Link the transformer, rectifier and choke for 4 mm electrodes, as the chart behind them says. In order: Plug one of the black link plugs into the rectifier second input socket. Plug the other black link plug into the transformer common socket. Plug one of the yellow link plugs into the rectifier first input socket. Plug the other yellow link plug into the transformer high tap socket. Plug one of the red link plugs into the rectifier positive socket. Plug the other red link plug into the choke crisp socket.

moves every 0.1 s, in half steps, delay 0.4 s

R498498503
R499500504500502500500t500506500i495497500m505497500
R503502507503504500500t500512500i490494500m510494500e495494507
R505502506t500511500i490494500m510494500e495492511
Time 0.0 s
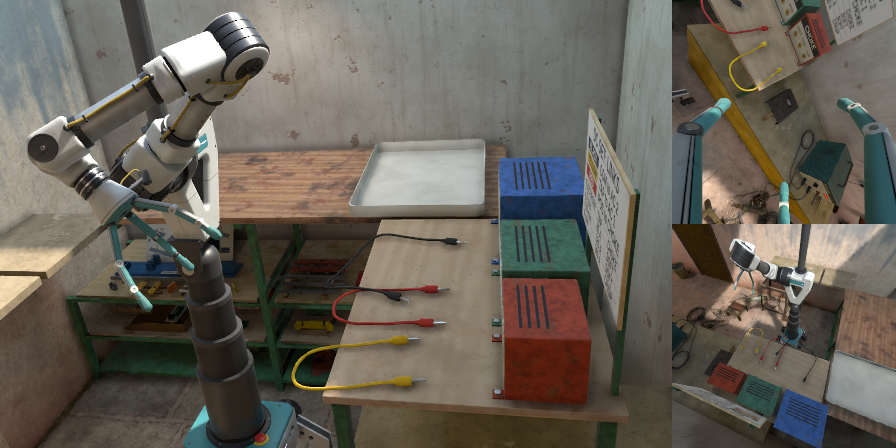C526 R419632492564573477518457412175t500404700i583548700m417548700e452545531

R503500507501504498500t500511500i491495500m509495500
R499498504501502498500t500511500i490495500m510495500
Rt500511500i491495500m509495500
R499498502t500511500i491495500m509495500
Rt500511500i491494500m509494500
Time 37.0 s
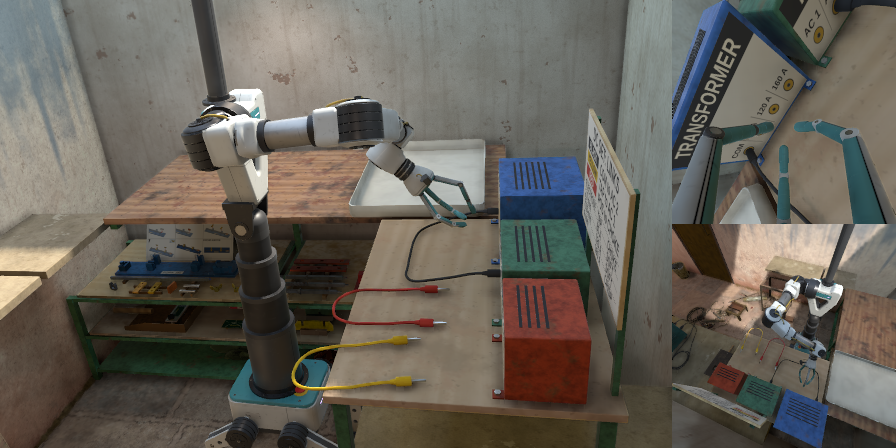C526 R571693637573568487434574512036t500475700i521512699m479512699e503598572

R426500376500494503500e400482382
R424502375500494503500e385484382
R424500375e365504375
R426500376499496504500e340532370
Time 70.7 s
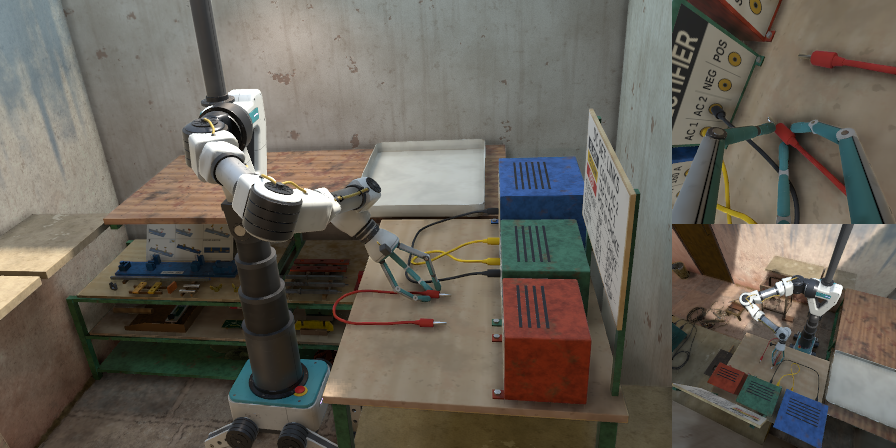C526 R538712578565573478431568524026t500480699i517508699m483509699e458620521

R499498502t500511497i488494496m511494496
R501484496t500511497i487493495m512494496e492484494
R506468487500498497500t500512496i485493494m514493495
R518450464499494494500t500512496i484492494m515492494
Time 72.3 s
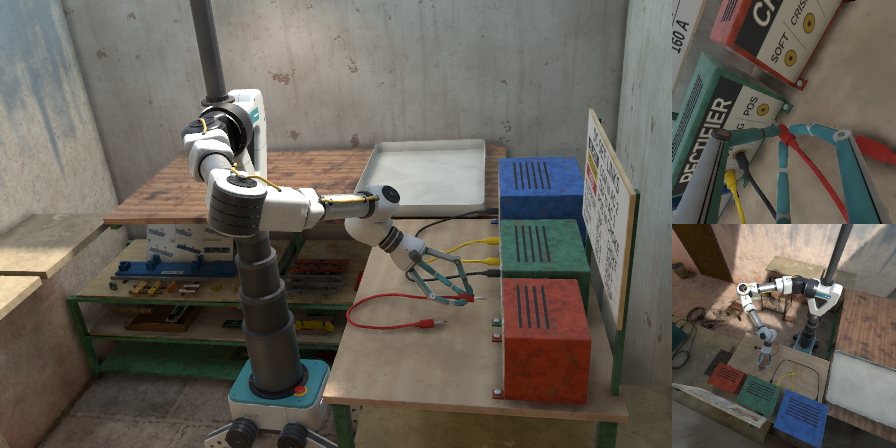C526 R556702554573567484435575515016t500488698i513508699m486507699e444612514

hold
hold
R504498501498496499500
R511498498498494499500
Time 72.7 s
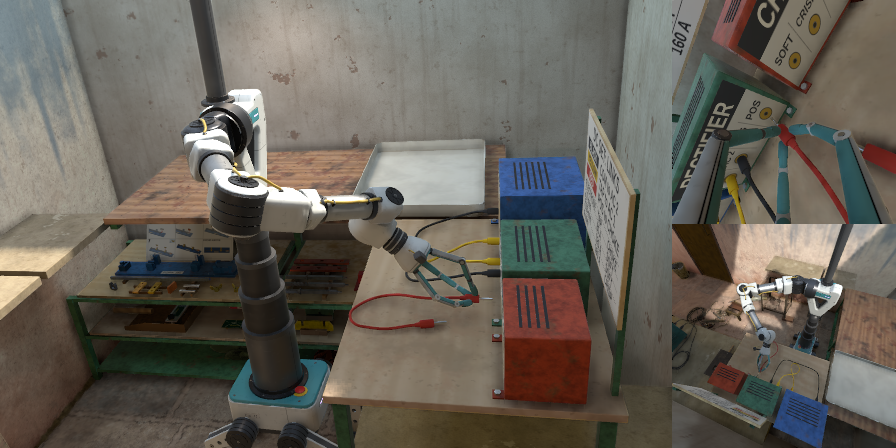C526 R558702553574566484436575515015t500488698i513508699m486506699e444612514

R515498496498492499500
R518496496500492500500i473485488m527488488
R518496496
R518496498
R517498500
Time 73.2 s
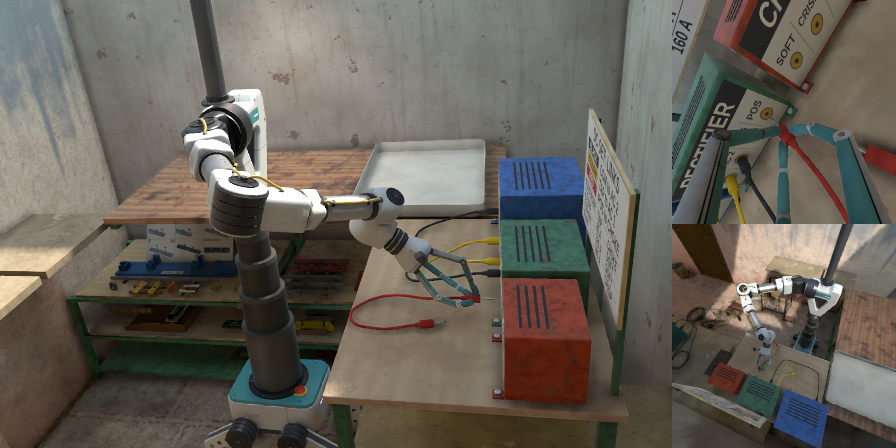C526 R559702553574565485436576513015t500488698i513507699m486506699e444612514

R520496499
R522496496e515494506
R528496495t500520492i469483485m532486485e519496508
R530496496t500524490i464480481m537483482e520496509
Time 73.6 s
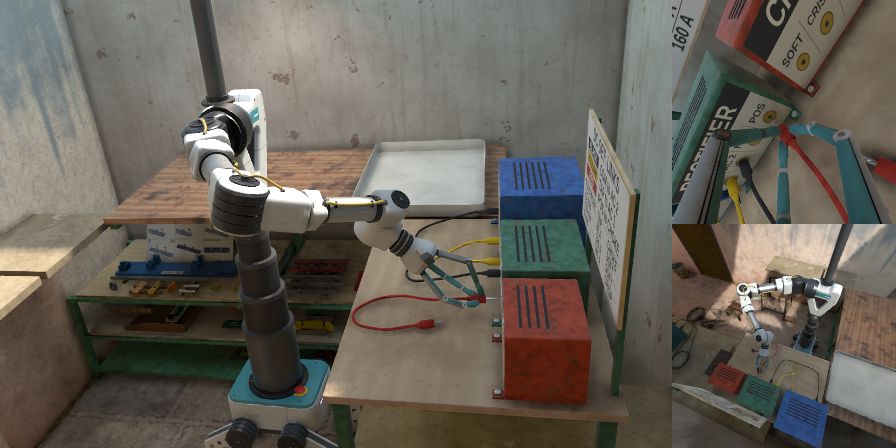C526 R562702552574566487435575511015t500488698i513508699m486507699e445612514

R532494496i463479480m538482481e520498509
R535494495i463478480m538482480e521494508
R539492493m539481480
R539492493t500521492i464477481
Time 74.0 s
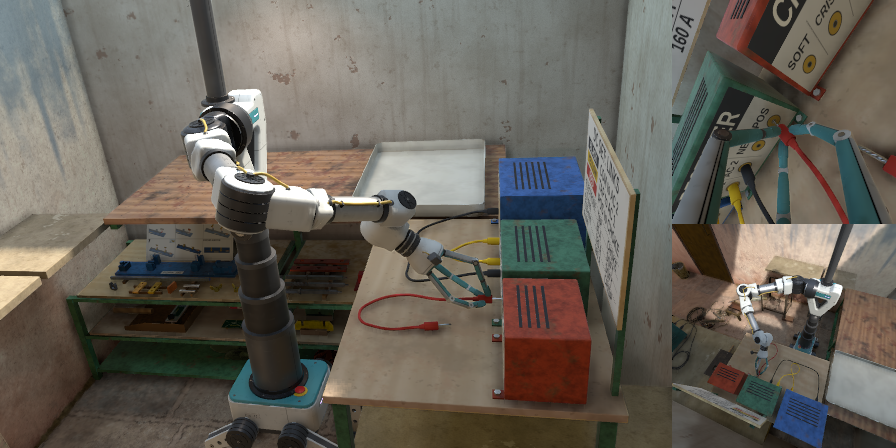C526 R566702551574566487435575511015t500489697i513508699m486507699e448611515

R536492494
R528494495500500497500t500522491m536478481
R525496496
R511498498
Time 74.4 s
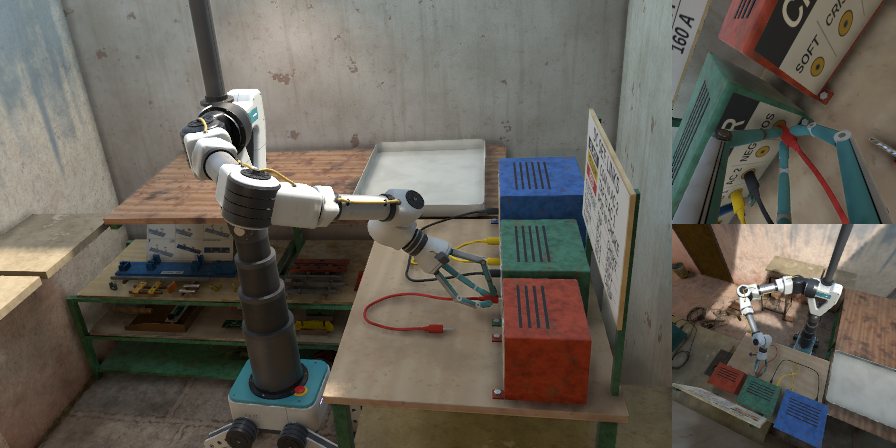C526 R570702551574566488435575511014t500491696i512510699m487508699e451610517

R499500502
R493502503
R490502503
hold
